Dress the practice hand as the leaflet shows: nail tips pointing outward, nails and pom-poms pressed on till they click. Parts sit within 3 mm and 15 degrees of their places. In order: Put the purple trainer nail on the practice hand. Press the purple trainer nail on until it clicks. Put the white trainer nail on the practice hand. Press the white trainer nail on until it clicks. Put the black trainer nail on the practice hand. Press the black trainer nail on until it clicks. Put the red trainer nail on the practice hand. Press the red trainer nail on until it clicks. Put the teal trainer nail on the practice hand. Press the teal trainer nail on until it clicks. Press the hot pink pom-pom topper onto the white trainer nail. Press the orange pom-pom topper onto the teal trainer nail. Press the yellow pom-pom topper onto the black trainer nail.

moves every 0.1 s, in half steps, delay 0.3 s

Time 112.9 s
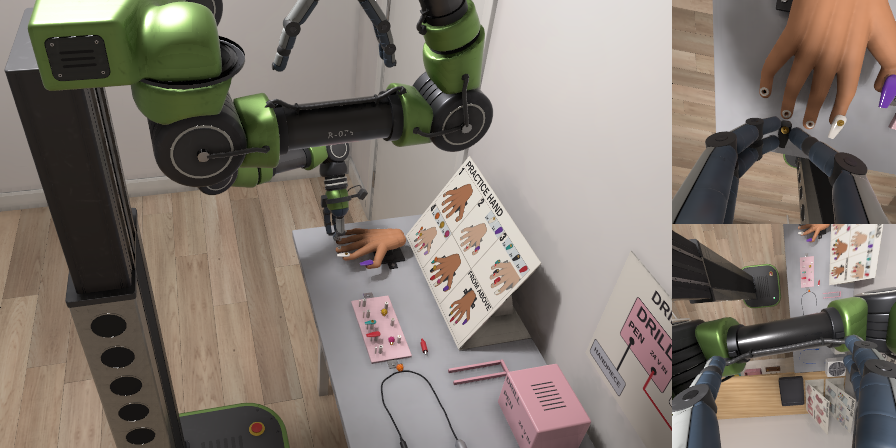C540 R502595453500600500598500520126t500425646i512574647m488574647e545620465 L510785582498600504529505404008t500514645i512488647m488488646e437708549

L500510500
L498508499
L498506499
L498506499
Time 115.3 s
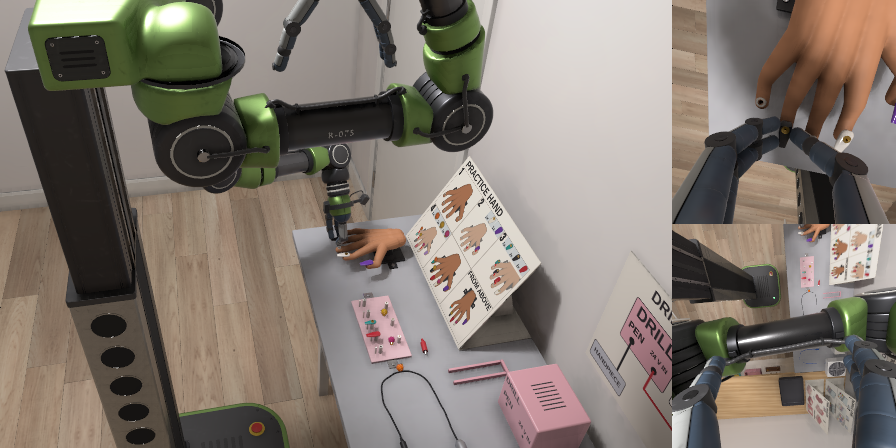C540 R502595453500600500598500520126t500425646i512574647m488574647e545620465 L512790583499600505531505405010t500515645i512487646m488488647e438708550

L497494497
L498488496499500502500t500502501
L500482497496500505500t500503501
L500478500495500509500
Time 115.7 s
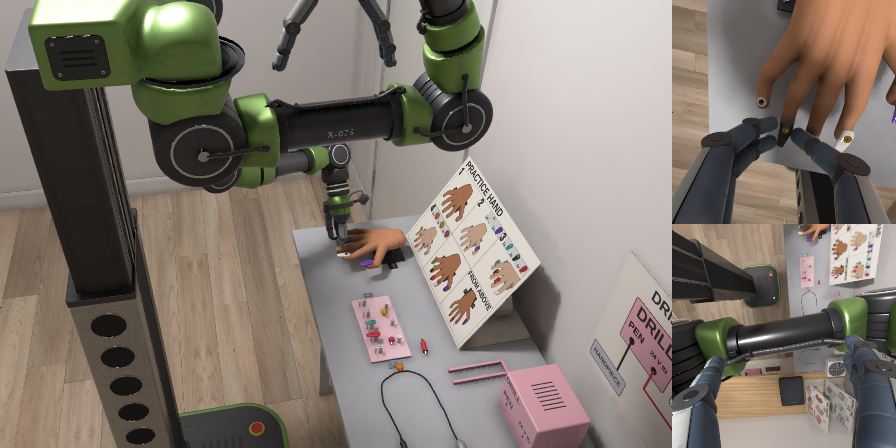C540 R502595454500600500598500520126t500425646i512574647m488574647e545620465 L512790583499600505531505405013t500516645i512485646m488485647e438708550

L502482501495500509500t500501500m500499500
Lt500499500i500499500
hold
hold
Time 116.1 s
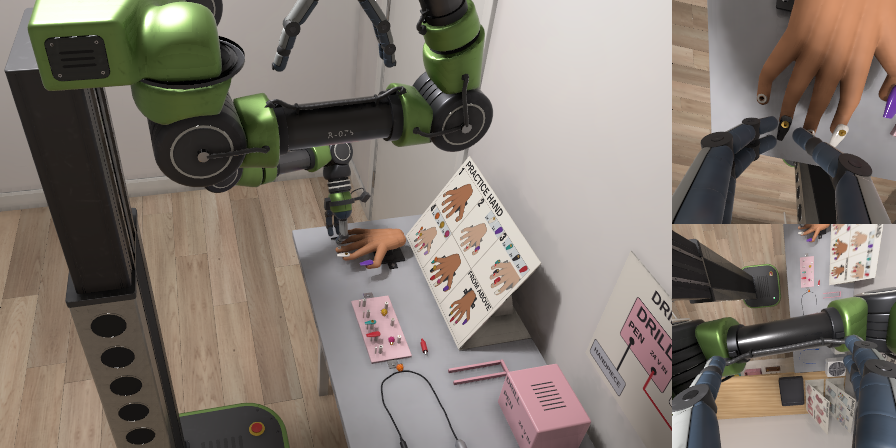C540 R502595453500600500598500520126t500425646i512574647m488574647e545620465 L512787582495600503531504405016t500518646i512485646m488485647e439708550

hold
hold
hold
L497498497
hold
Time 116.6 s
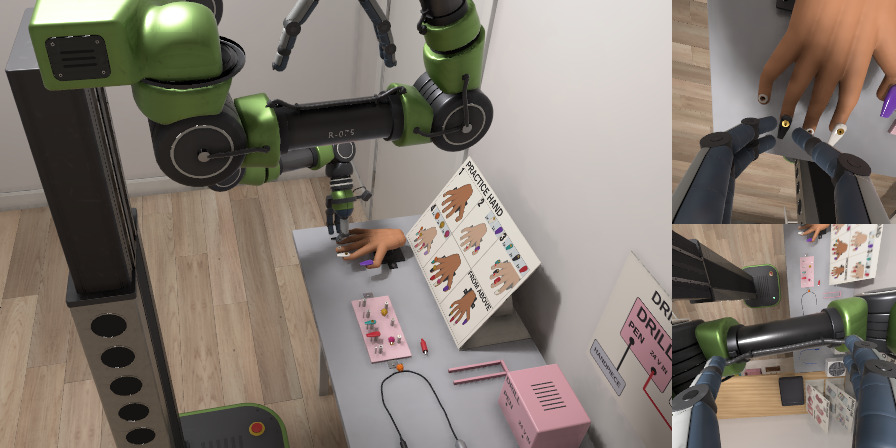C540 R502595454500600500598500520126t500425646i512574647m488574647e545620465 L512786583494600502530504405016t500517646i512484646m488484647e441708551

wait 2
L501488493495498509500
L502478486489498519500
L503480481487498525500
L503492481485498527500
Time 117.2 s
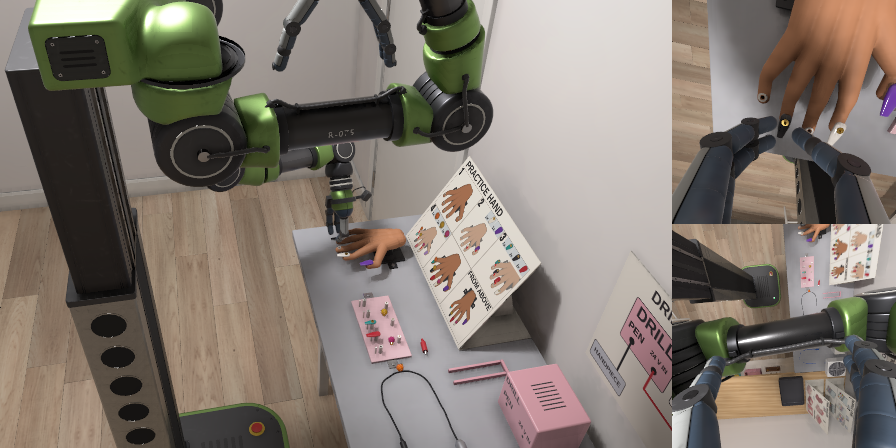C540 R502595454500600500598500520126t500425646i512574647m488574647e545620465 L512786582493600502531504405016t500517646i512484646m488484647e441708551

L502504486489498522500
L501508493493498515500
L500512497496500507500
L497514497497500503500
